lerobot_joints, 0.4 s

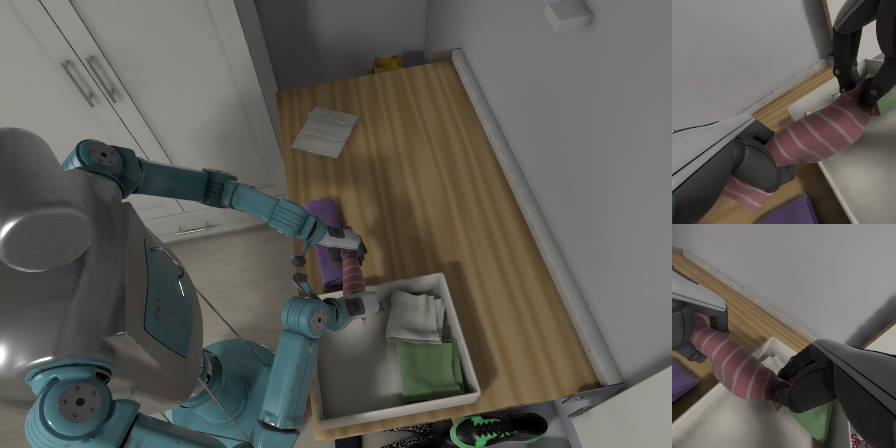R joints 50 28 -54 108 26 -79 64, 520 -79 955, 3 24 -97, 100 -1 2, 1, tips 16 41 123, 22 56 125, 4 58 125. L joints 42 17 -48 102 15 -81 55, 524 53 922, 3 -19 -98, -100 -1 -2, 3, tips 15 -41 122, 21 -59 124, 4 -59 124. Torso joints 350. Base. Camera 476 -467 1915, 4 55 -84, 97 -22 -11
{"right_j1.pos": 49.5, "right_j2.pos": 28.1, "right_j3.pos": -53.8, "right_j4.pos": 108.3, "right_j5.pos": 26.4, "right_j6.pos": -79.2, "right_j7.pos": 63.6, "right_grip.pos": 1, "right_thumb_x.pos": 15.5, "right_thumb_y.pos": 41.4, "right_thumb_z.pos": 123.5, "right_index_x.pos": 21.8, "right_index_y.pos": 56.3, "right_index_z.pos": 124.9, "right_middle_x.pos": 4.3, "right_middle_y.pos": 57.6, "right_middle_z.pos": 125.3, "left_j1.pos": 41.7, "left_j2.pos": 17.0, "left_j3.pos": -47.7, "left_j4.pos": 101.9, "left_j5.pos": 14.9, "left_j6.pos": -81.2, "left_j7.pos": 55.0, "left_grip.pos": 3, "left_thumb_x.pos": 15.2, "left_thumb_y.pos": -40.6, "left_thumb_z.pos": 122.3, "left_index_x.pos": 20.6, "left_index_y.pos": -58.7, "left_index_z.pos": 124.4, "left_middle_x.pos": 3.9, "left_middle_y.pos": -58.7, "left_middle_z.pos": 123.9, "t1.pos": 350.2, "forward.pos": 0.0, "left.pos": 0.0, "turn_left.pos": 0.0}

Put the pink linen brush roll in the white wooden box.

{"right_j1.pos": 49.5, "right_j2.pos": 28.2, "right_j3.pos": -53.8, "right_j4.pos": 108.3, "right_j5.pos": 26.4, "right_j6.pos": -79.1, "right_j7.pos": 63.6, "right_grip.pos": 0, "right_thumb_x.pos": 17.4, "right_thumb_y.pos": 58.3, "right_thumb_z.pos": 116.4, "right_index_x.pos": 20.6, "right_index_y.pos": 45.7, "right_index_z.pos": 120.9, "right_middle_x.pos": 4.5, "right_middle_y.pos": 51.5, "right_middle_z.pos": 122.6, "left_j1.pos": 41.7, "left_j2.pos": 17.0, "left_j3.pos": -47.6, "left_j4.pos": 101.9, "left_j5.pos": 14.9, "left_j6.pos": -81.2, "left_j7.pos": 55.0, "left_grip.pos": 0, "left_thumb_x.pos": 16.5, "left_thumb_y.pos": -49.0, "left_thumb_z.pos": 119.5, "left_index_x.pos": 20.8, "left_index_y.pos": -51.6, "left_index_z.pos": 122.5, "left_middle_x.pos": 4.0, "left_middle_y.pos": -58.0, "left_middle_z.pos": 123.4, "t1.pos": 350.2, "forward.pos": -6.7, "left.pos": -12.9, "turn_left.pos": -0.6}
